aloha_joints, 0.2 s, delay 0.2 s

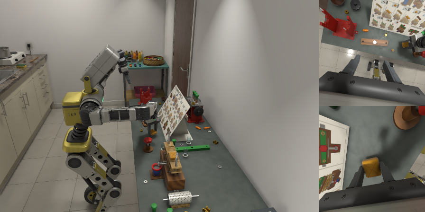R joints 96 14 -108 90 -84 74 -44, 436 -15 45, 0 0 -100, -88 -48 0, 43. L joints 123 70 -69 127 -63 113 -116, 295 270 333, 30 0 -95, 0 -100 0, 66. Torso joints 353. Base. Camera 243 -1391 911, 15 89 -43, 99 -16 2
[2.143, 1.230, -1.213, 2.225, -1.094, 1.980, -2.028, 0.60, 1.681, 0.247, -1.882, 1.578, -1.460, 1.286, -0.772, 0.40, 0.353, 0.000, 0.000, 0.000]

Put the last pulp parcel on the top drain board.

[2.142, 1.230, -1.213, 2.227, -1.095, 1.979, -2.027, 0.60, 1.851, 0.288, -1.782, 1.596, -1.304, 1.437, -0.725, 0.37, 0.353, 0.000, 0.000, 0.000]
